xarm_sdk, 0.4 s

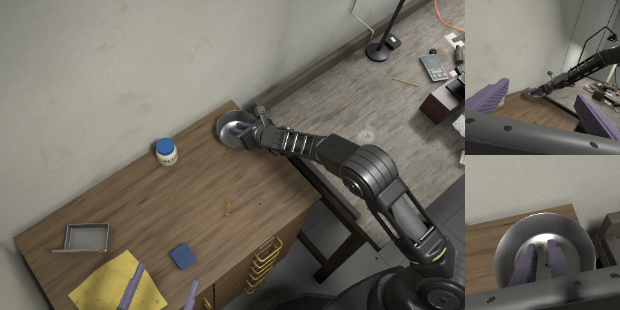R 757 -178 47, 72 2 -69, 3 -100 0, 20. L 433 283 330, 57 -82 -7, -82 -57 2, 110. Camera 216 321 1261, 35 -31 -89, -62 -78 3
right.set_servo_cartesian([757.0, -178.2, 46.8, -179.8, -46.2, 1.7])
right.set_gripper_position(154)
left.set_servo_cartesian([432.8, 283.4, 329.9, 160.7, -85.8, -35.8])
left.set_gripper_position(850)

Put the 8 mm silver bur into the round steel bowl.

right.set_servo_cartesian([709.0, -165.0, 94.7, -179.9, -46.3, -1.3])
right.set_gripper_position(277)
left.set_servo_cartesian([432.6, 283.3, 330.1, 161.9, -85.8, -37.0])
